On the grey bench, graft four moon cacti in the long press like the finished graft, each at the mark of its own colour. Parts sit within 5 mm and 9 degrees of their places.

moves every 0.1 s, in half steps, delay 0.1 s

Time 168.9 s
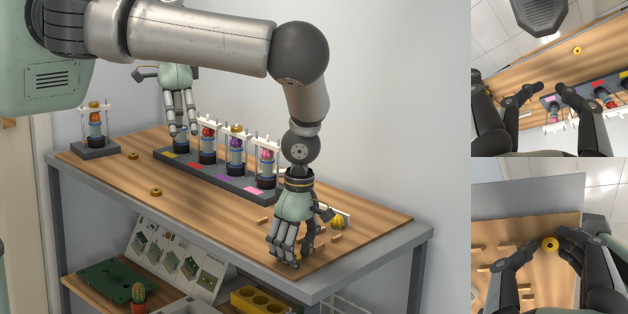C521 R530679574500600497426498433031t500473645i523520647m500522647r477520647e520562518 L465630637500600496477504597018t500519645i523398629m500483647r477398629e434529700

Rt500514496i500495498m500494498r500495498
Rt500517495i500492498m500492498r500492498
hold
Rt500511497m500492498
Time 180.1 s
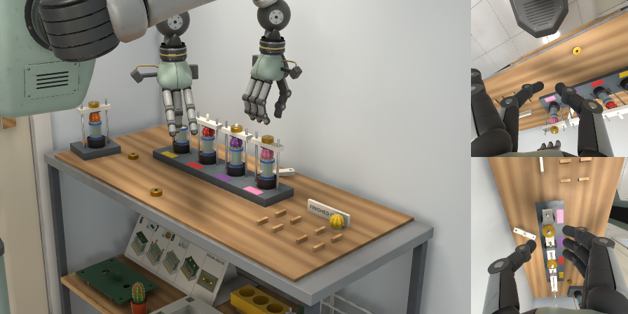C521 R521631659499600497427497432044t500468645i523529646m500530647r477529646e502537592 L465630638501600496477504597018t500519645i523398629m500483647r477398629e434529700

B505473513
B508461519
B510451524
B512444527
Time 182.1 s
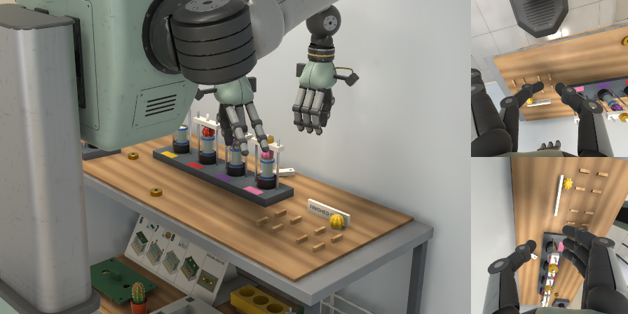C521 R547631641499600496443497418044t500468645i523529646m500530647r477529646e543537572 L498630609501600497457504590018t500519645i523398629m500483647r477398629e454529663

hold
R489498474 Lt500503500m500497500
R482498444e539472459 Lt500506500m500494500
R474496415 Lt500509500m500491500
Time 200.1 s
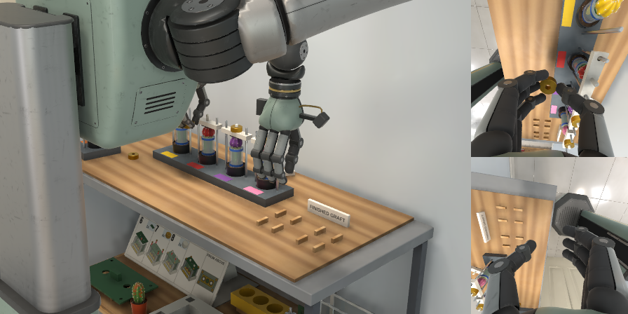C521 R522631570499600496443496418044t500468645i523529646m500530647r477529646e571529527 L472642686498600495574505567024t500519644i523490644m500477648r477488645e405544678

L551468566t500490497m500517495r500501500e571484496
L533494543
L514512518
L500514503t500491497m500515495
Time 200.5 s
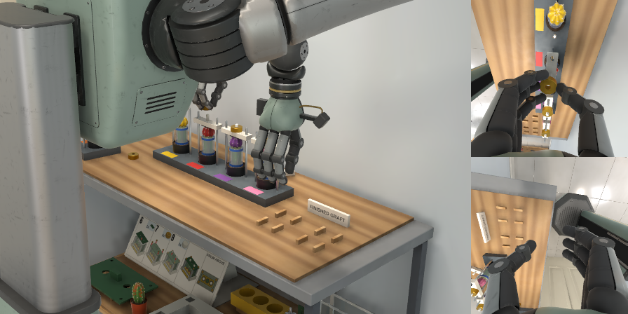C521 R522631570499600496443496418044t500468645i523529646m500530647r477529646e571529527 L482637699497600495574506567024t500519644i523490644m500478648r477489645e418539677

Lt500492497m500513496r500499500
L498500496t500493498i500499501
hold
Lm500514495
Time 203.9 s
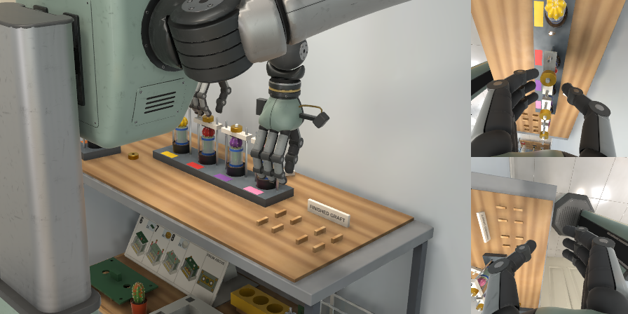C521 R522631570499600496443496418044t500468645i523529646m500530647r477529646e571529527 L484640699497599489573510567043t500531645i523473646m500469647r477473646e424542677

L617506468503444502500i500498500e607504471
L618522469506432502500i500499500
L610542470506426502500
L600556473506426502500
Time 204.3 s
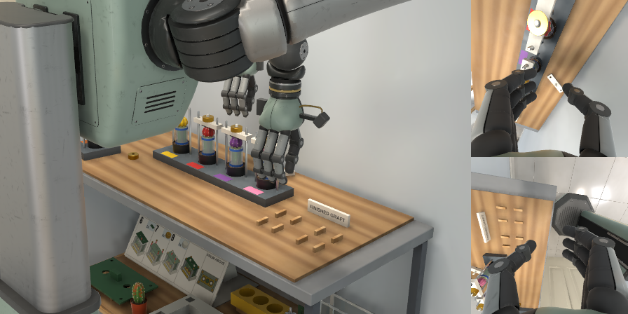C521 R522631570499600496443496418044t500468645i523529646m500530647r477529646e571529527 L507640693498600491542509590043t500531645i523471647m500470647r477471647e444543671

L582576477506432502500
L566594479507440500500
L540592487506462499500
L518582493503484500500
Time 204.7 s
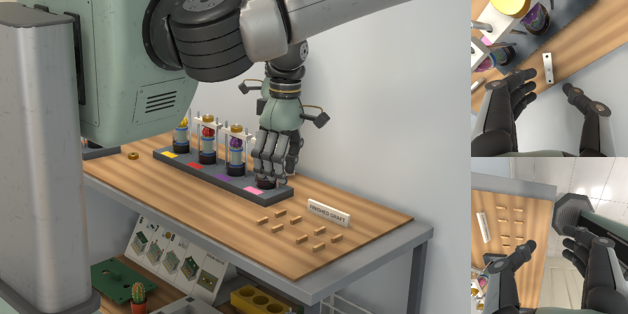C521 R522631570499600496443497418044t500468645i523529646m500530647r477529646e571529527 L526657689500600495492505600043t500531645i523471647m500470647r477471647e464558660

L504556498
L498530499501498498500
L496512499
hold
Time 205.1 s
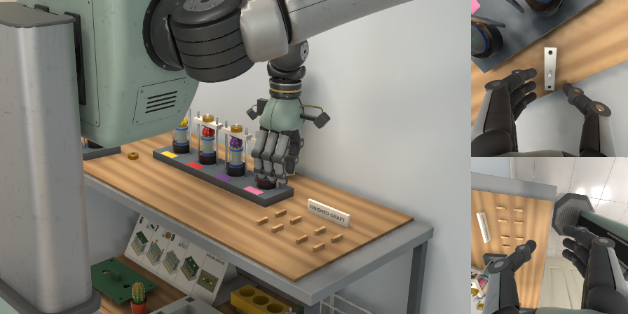C521 R522631570499600496443496418044t500468645i523529646m500530647r477529646e571529527 L530670688500600496484504599043t500531645i523471647m500470647r477471647e473570650

hold
hold
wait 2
L491496496
L489496494
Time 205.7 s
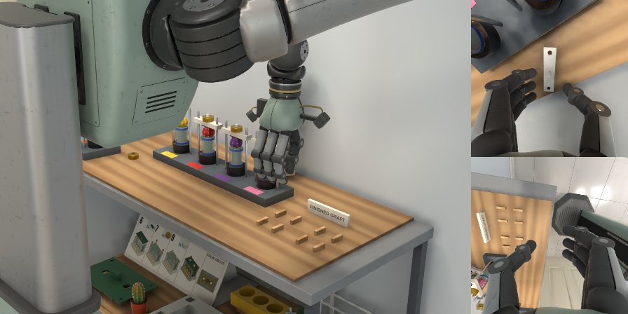C521 R522631570499600496443496418044t500468645i523529646m500530647r477529646e571529527 L530671688500600496484504599043t500531645i523471647m500470647r477471647e473570650

hold
hold
hold
L494500495t500499500i500501500r500501500
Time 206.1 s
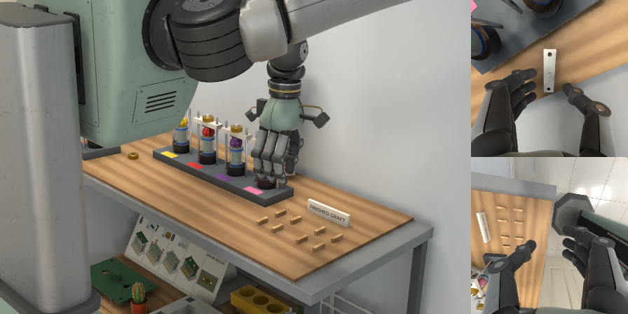C521 R522631570499600496443496418044t500468645i523529646m500530647r477529646e571529527 L529671688500600496484504599043t500531645i523471647m500470647r477471647e471569651

L492504494500496500500t500497500i500503500m500504500r500503500
L490508493500492500500t500496499i500502500m500502500r500502500
L490518493t500498500m500501500
L491528496500498500500t500498500i500501500m500501500r500501500
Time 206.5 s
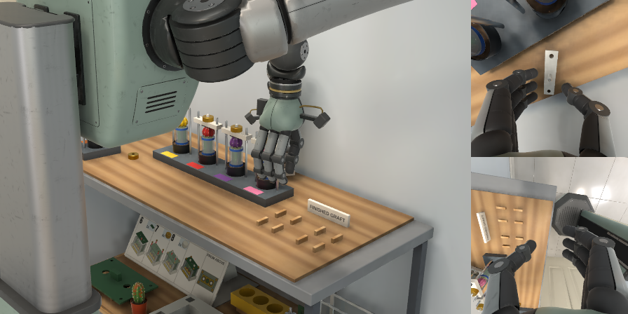C521 R522631570499600496443496418044t500468645i523529646m500530647r477529646e571529527 L528673688500600496481504598039t500529645i523473647m500472647r477473647e471570652

L495532496t500499500
L496528495
L496514495m500501500
hold
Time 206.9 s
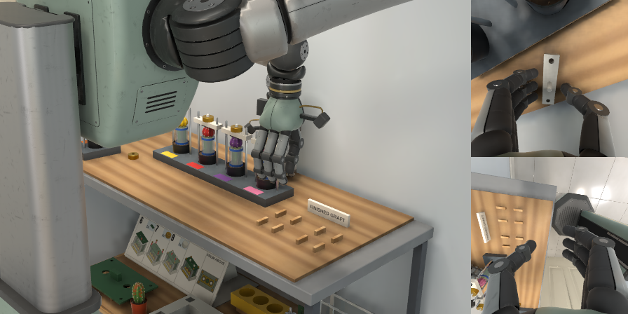C521 R522631570499600496443496418044t500468645i523529646m500530647r477529646e571529527 L528679688500600496480504598037t500528645i523473647m500473647r477473647e474576646

hold
hold
Lt500496500i500504500m500503500r500504500
L495498496t500493500i500507500m500507500r500507500
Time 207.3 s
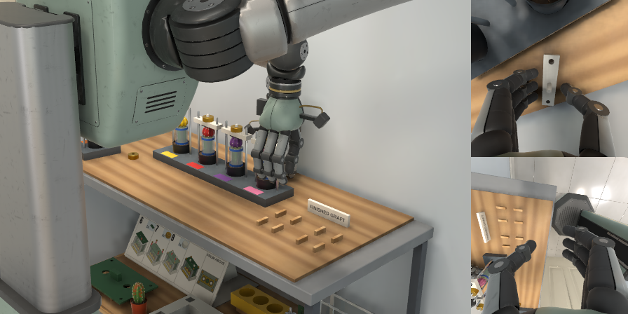C521 R522631570499600496443496418044t500468645i523529646m500530647r477529646e571529527 L528680688500600496480504598036t500528645i523474647m500473646r477474647e475577645

Lt500490500i500510500m500510500r500510500
Lt500495500i500505500m500507500r500505500
Lt500495500i500505500m500505500r500505500
Lt500498500i500501500m500501500r500501500
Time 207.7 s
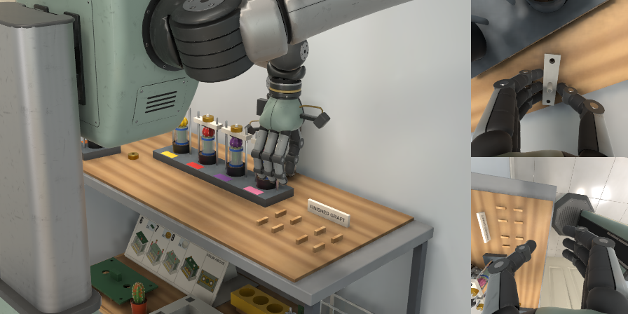C521 R522631570499600496443496418044t500468645i523529646m500530647r477529646e571529527 L528680688500600496480504598020t500521645i523482647m500482647r477482647e475577644

Lt500493498i500503499m500502499r500503499
Lt500489496i500505498m500504498r500505498
Lt500487495i500506498m500506498r500506498
Li500506498r500506498
L494496495t500488495i500507498m500506498r500507498
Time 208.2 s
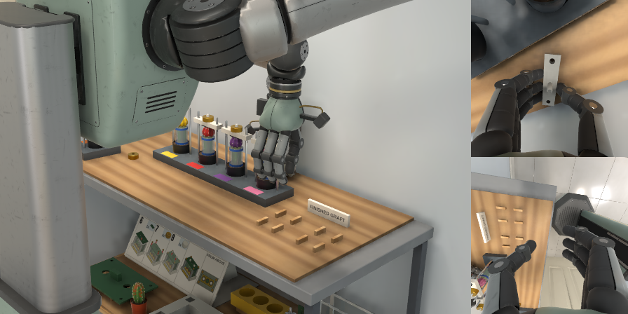C521 R522631570499600496443496418044t500468645i523529646m500530647r477529646e571529527 L528680688500600496480504598017t500518645i523483646m500483646r477483646e475577644

hold
hold
L492470497
L490438497
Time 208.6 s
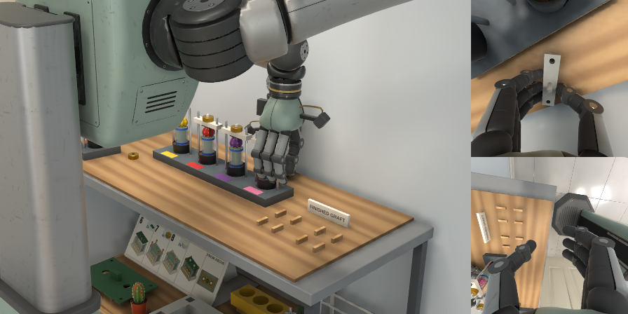C521 R522631570499600496443496418044t500468645i523529646m500530647r477529646e571529527 L528679687500600496480504598017t500518644i523483646m500483646r477483646e475577645

L480406503500510500500
L465388506500524500500
L447386517500536500500e433412569
L429398524497544500500e430408553
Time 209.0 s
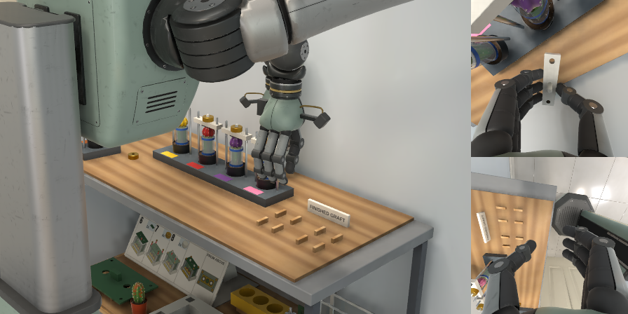C521 R522631570499600496443496418044t500468645i523529646m500530647r477529646e571529527 L524659690500600497492503600017t500518644i523483646m500483646r477483646e463564660

L410420533497550500500
L399440541499554502500
L392456546499554502500
L388466548499556502500
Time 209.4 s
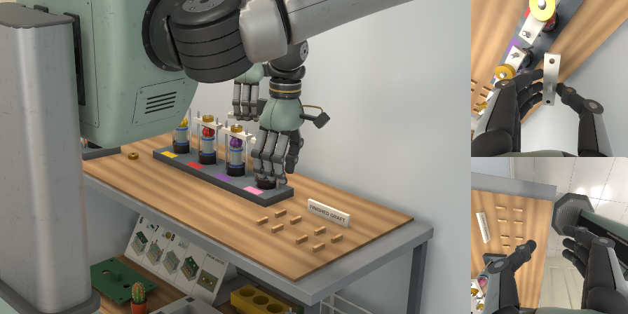C521 R522631570499600496443496418044t500468645i523529646m500530647r477529646e571529527 L505643698499600496530504595017t500518644i523483646m500483646r477483646e444547672

L387470550499554502500
L388470548500550500500
L387474547500544500500
L391480545500536500500
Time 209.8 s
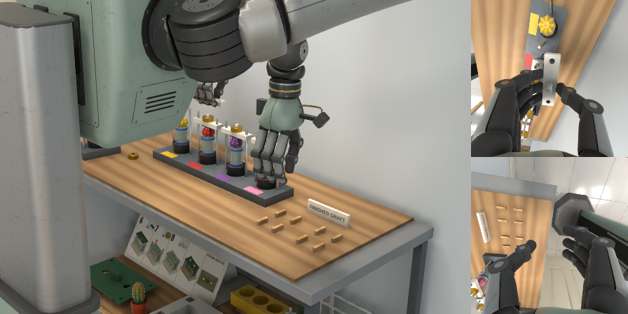C521 R522631570499600496443496418044t500468645i523529646m500530647r477529646e571529527 L480636709498600496564504577017t500518644i523483646m500483646r477483646e424540677

L411498538499522502500
L437514527
L468522513500502500500
L492518501
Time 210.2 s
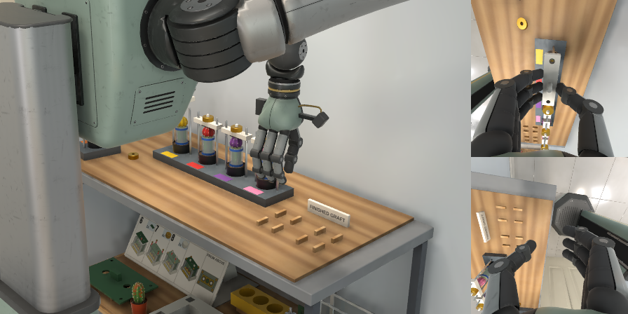C521 R521631570499600496443496418044t500468645i523529646m500530647r477529646e571529527 L463637717497600496574505568017t500518644i523483646m500483646r477483646e411539678

L501510496
hold
hold
hold
hold
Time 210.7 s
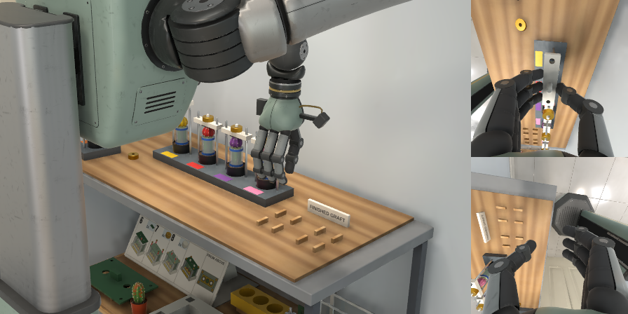C521 R522631570499600496443496418044t500468645i523529646m500530647r477529646e571529527 L463640717497600496574505567017t500518644i523483646m500483646r477483646e410541678

hold
L504498498
hold
L502498497
hold
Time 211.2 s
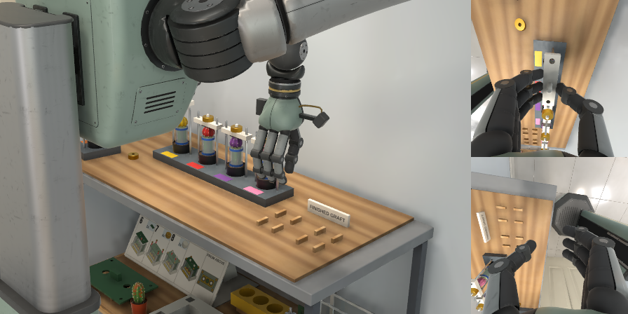C521 R522631570499600496443496418044t500468645i523529646m500530647r477529646e571529527 L463640718497600496574505567017t500518644i523483646m500483646r477483646e411541678

hold
hold
L502500497499500504500
L502504497500500507500
L502506497
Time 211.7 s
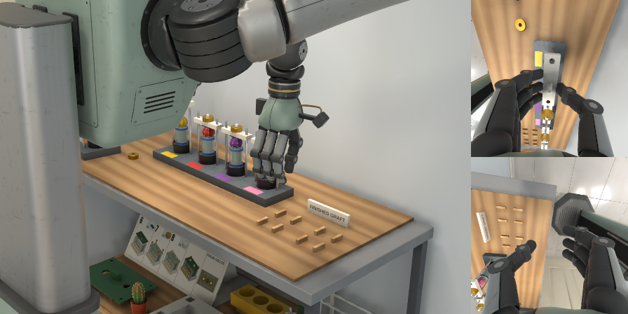C521 R521631570499600496443496418044t500468645i523529646m500530647r477529646e571529527 L464640718495600495574507567017t500518644i523483646m500483646r477483646e412541678

L501508496
L498510496
L496510495
L498510496
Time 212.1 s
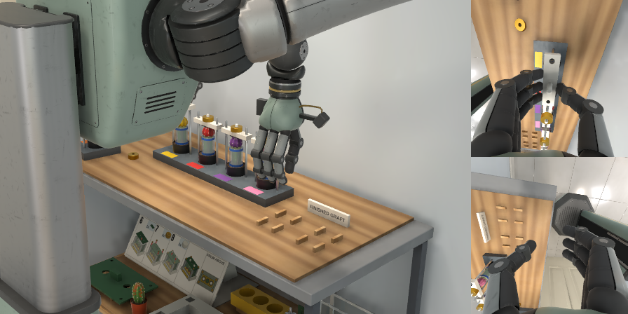C521 R522631570499600496443496418044t500468645i523529646m500530647r477529646e571529527 L464643718494600495574507567017t500518644i523483646m500483646r477483646e414542678

L500508497
L501508498
L500508497
L500508497
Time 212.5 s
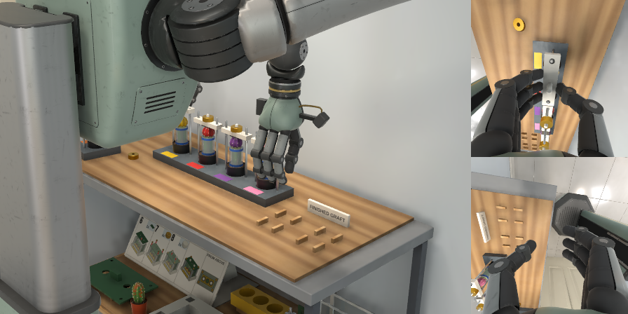C521 R522631570499600496443496418044t500468645i523529646m500530647r477529646e571529527 L464645718494600495574507567017t500518644i523483646m500483646r477483646e415543678

L500508497
L500508497
L498508496
L498508496
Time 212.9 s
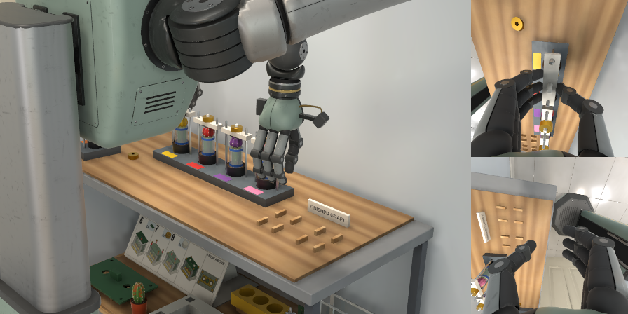C521 R522631570499600496443496418044t500468645i523529646m500530647r477529646e571529527 L464648718494600495574507567017t500518644i523483646m500483646r477483646e415544678

L500506497
L500502497
hold
hold
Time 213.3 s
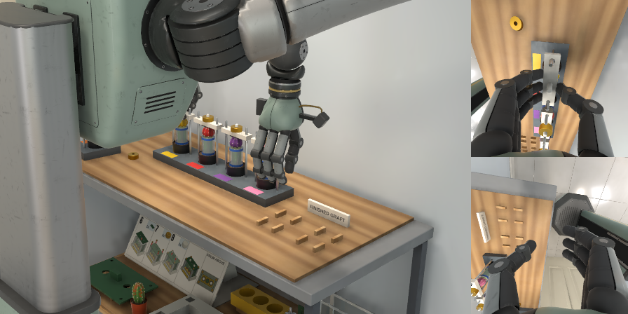C521 R522631570499600496443496418044t500468645i523529646m500530647r477529646e571529527 L464649718494600495574507567017t500518644i523483646m500483646r477483646e415545678

hold
Lt500495498i500504499m500503499r500504499
Lt500501500i500501500m500501500r500501500
Li500499500m500499500r500499500
hold
Lt500500499i500498500m500498500r500498500
Lt500501500
L500496497t500505500i500495500m500495500r500495500
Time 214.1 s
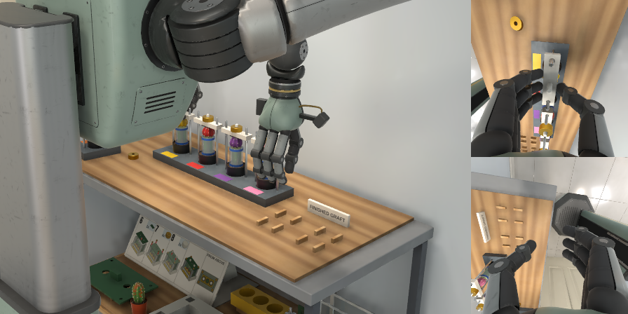C521 R522631570499600496443496418044t500468645i523529646m500530647r477529646e571529527 L464649718494600495574507567021t500520644i523481647m500481646r477481647e415545678

L500488497t500509500i500492500m500492500r500492500
L498466496t500510500i500490500m500491500r500490500
L489444494i500493500m500493500
L457434497500506500500
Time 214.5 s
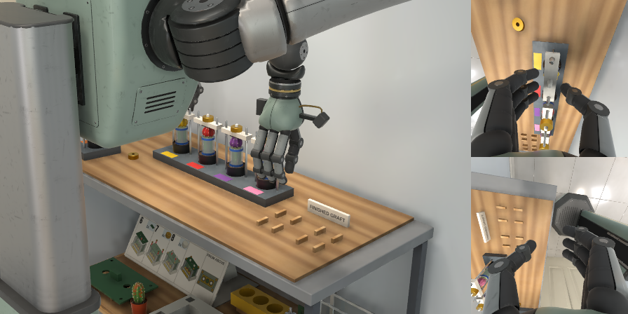C521 R522631570499600496443496418044t500468645i523529646m500530647r477529646e571529527 L463644718494600496574507567037t500528644i523473647m500473646r477473647e414544678

L421444498501514498500
L396480499500522497500
L388520498500526497500
L398558498501526498500
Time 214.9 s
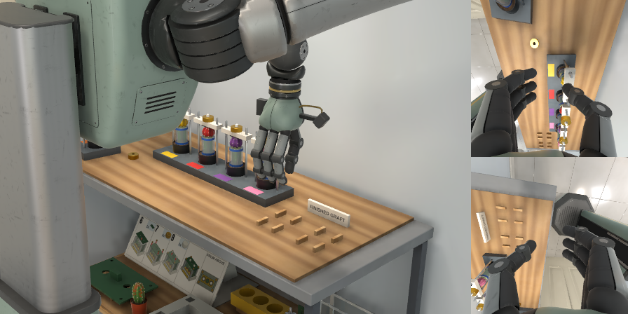C521 R521631570499600496443496418044t500468645i523529646m500530647r477529646e571529527 L446637718495600496581506558042t500531644i523471647m500471646r477470647e398539677

L420584500501526498500
R502500497 L446602499501524498500e474552498
L468606499501520498500e499556502
L482594497500512500500e514552505
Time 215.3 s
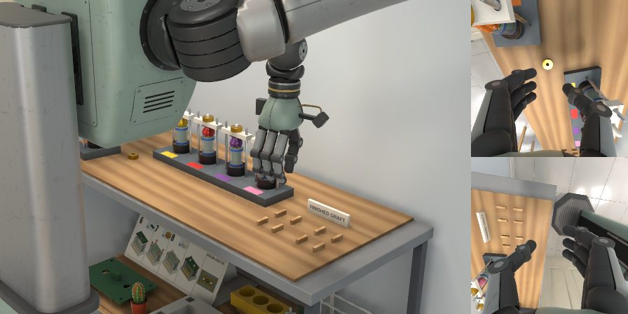C521 R521631570499600496443496418044t500468645i523529646m500530647r477529646e571529527 L430656718497600497591504542042t500531644i523471647m500471646r477470647e385548675

L492576497
L498548496501500498500
L501526496
hold
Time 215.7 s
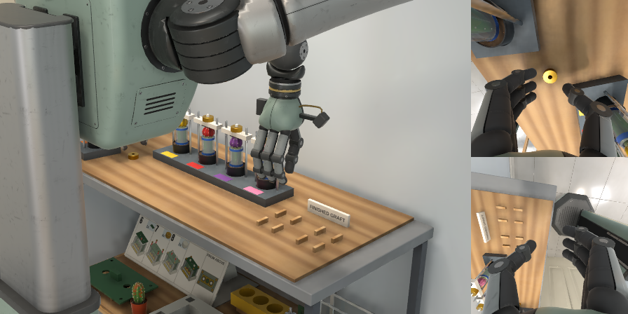C521 R522631570499600496443496418044t500468645i523529646m500530647r477529646e571529527 L429671718497600497592504538042t500531644i523471647m500471646r477470647e388557676

L500500497
hold
hold
L500512500
L499526502500502500500
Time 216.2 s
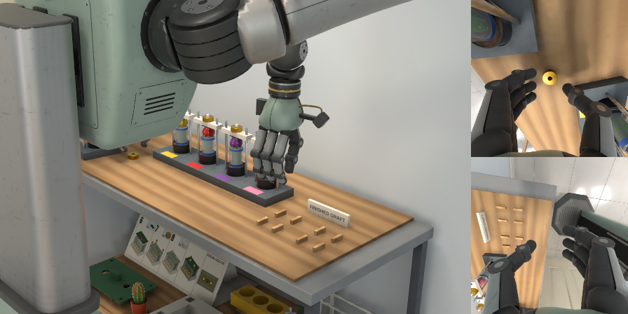C521 R522631570499600496443496418044t500468645i523529646m500530647r477529646e571529527 L429672718497600497592504538042t500531644i523471647m500471646r477470647e388557676

L498530499
L500528497
L500516497
hold
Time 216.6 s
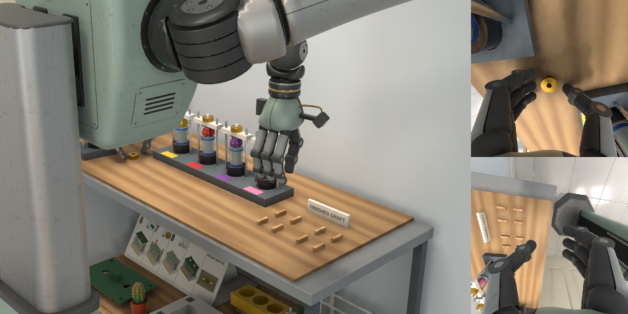C521 R522631570499600496443496418044t500468645i523529646m500530647r477529646e571529527 L428679719497600497593504538042t500531644i523471647m500471646r477470647e391560676

Lt500501501
L500500497
Lt500499501i500502500m500501500r500502500
Lt500496501i500506500m500505500r500506500
Lt500493500i500509500m500508500r500509500
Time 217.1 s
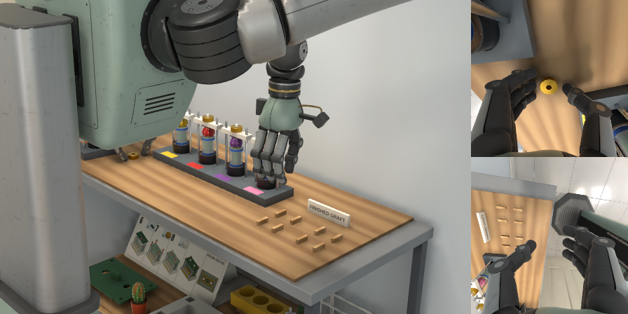C521 R521631570499600496443496418044t500468645i523529646m500530647r477529646e571529527 L428679719497600498593504538042t500530645i523471647m500471646r477471647e391561676

Lt500490500i500511500m500511500r500511500
Lt500492500i500506500m500505500r500506500
Lt500494500i500505500m500498500r500505500
Lt500494500i500502500
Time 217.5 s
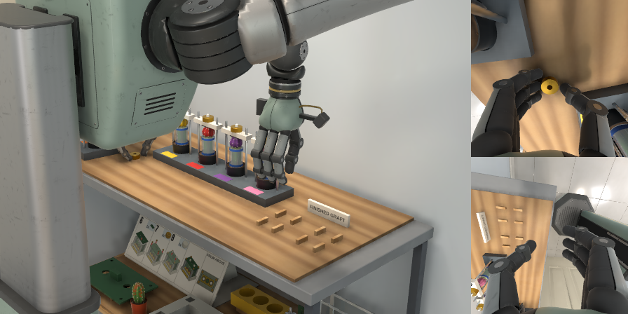C521 R522631570499600496443496418044t500468645i523529646m500530647r477529646e571529527 L429679719498600498593503538029t500526645i523481647m500479647r477481647e391561676

Lt500493499
Lt500493498i500503499m500505499r500502499
Lt500488496i500505498m500509498r500505498
Lt500485494i500507497m500511498r500507497
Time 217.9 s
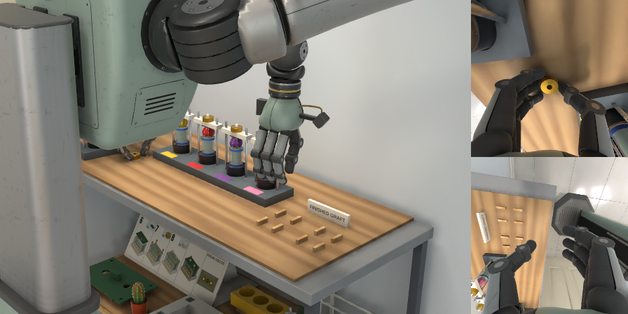C521 R522631570499600496443496418044t500468645i523529646m500530647r477529646e571529527 L429679719498600498593503538029t500523646i523483647m500476647r477483647e391561676

Li500506498r500506498
Lt500488496m500510498
Lm500511497
Lm500512497
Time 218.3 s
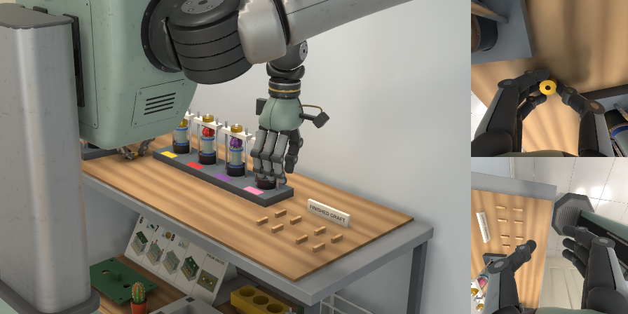C521 R522631570499600496443496418044t500468645i523529646m500530647r477529646e571529527 L429679719497600498593504538024t500519644i523491644m500477647r477490644e391561676

Lr500501500
hold
L496494495
L498472496
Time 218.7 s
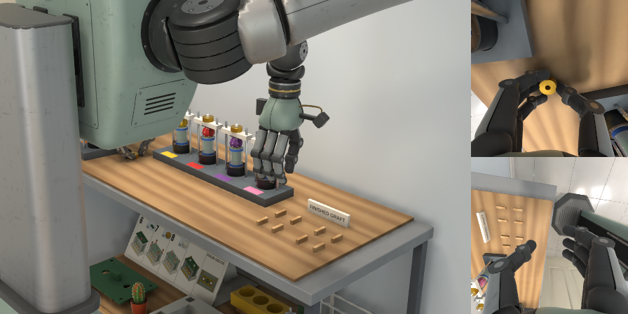C521 R522631570499600496443496418044t500468645i523529646m500530647r477529646e571529527 L429679719497600497593504538024t500519644i523491644m500477647r477491644e392561676

L500444497i500501500m500514496
L507414498500494500500
L515392496500486500500t500492497
L530384497502480501500t500492498
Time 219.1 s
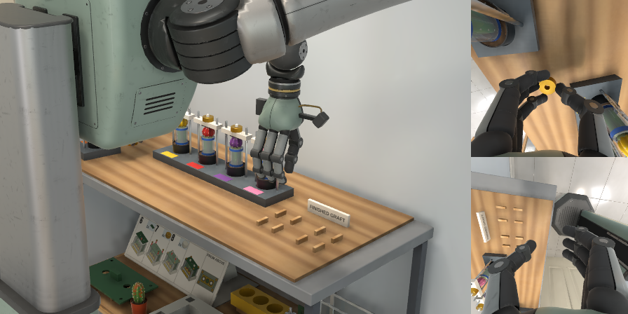C521 R521631570499600496443496418044t500468645i523529646m500530647r477529646e571529527 L429666719497600497591504541024t500518644i523492644m500476648r477491644e387556676

L545388497502474501500t500493498i500500501
L565402497500472500500
L583416500500472500500t500493498i500499501m500512497r500499501e565462514
L597432501500474500500t500495499m500511497e589454515
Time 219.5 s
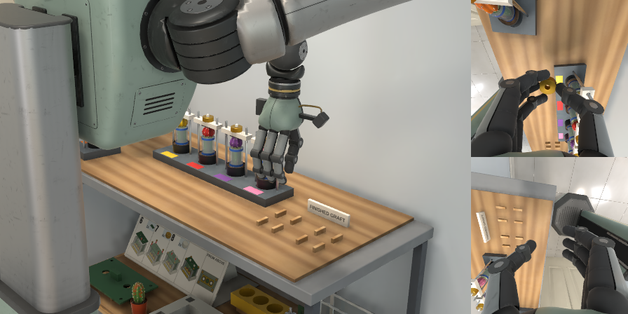C521 R521631570499600496443496418044t500468645i523529646m500530647r477529646e571529527 L441644719498600498582503557024t500519644i523491645m500477647r477491644e388549676

L601448499500478500500t500496499i500498500m500510497r500498501e597460511
L582478497t500497499e584476505
L557502498500496500500t500498500i500497501m500508498r500498501
L527516498r500498501
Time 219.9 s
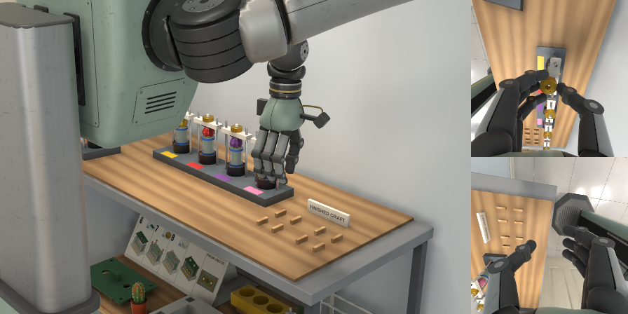C521 R522631570499600496443496418044t500468645i523529646m500530647r477529646e571529527 L460636719497600498574504567025t500520645i523490645m500477647r477489645e405541678

L506518499t500497499m500509498
L498510499m500507498
Li500499500m500506498r500499500
Lt500497499
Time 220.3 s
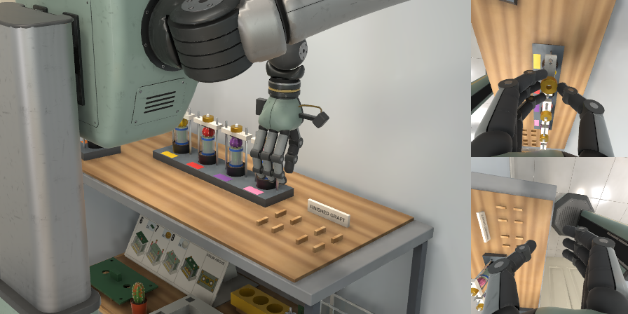C521 R521631570499600496443496418044t500468645i523529646m500530647r477529646e571529527 L462639720498600497574504568025t500521645i523488646m500478647r477488646e409542678

Lr500499500
Lt500495498m500507498
L499500494t500494498i500501500r500501500
L500504493t500493498m500508498
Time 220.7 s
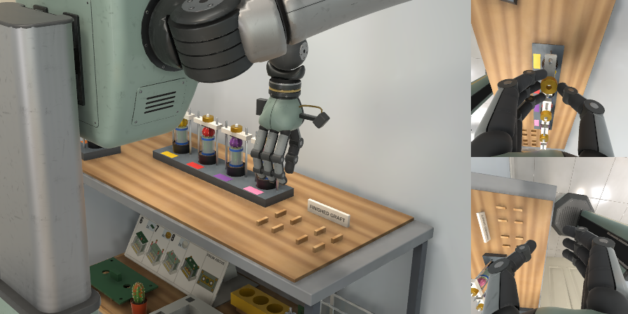C521 R522631570499600496443496418044t500468645i523529646m500530647r477529646e571529527 L463639720498600497574504568025t500521645i523487646m500478647r477487646e409542678

L501506496t500492497i500502499r500502499
L501508496t500493498m500509498
L501508496m500509498
L500508497m500510497
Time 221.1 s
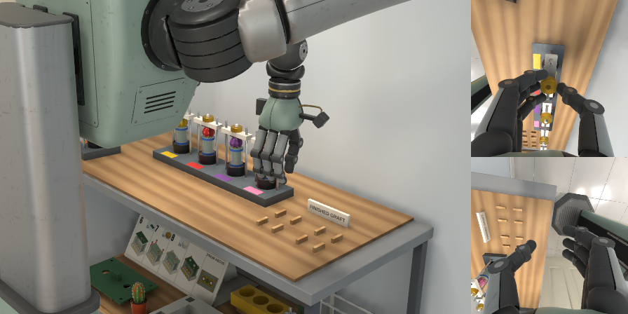C521 R522631570499600496443496418044t500468645i523529646m500530647r477529646e571529527 L463641719498600497574504568025t500520645i523489645m500478647r477489645e410543678

L500508497
L498508496
L500508497
L500508497t500495498
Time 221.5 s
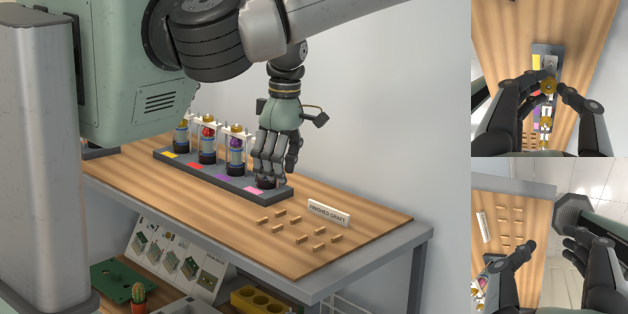C521 R522631570499600496443496418044t500468645i523529646m500530647r477529646e571529527 L463644719498600497574504568024t500520645i523489645m500478647r477489645e410544678

L501504496
hold
Lt500494498
Lt500492498i500501500m500510497r500501500
L500498497t500493498
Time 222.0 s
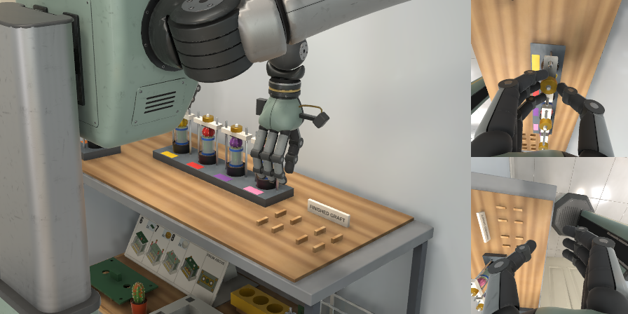C521 R522631570499600496443496418044t500468645i523529646m500530647r477529646e571529527 L463645719498600497574504568025t500520645i523489645m500478647r477489645e410545678

Lt500497499m500504499
Lt500501500i500499500m500500501r500499500
Lm500499500
Lt500501500i500498500r500498500
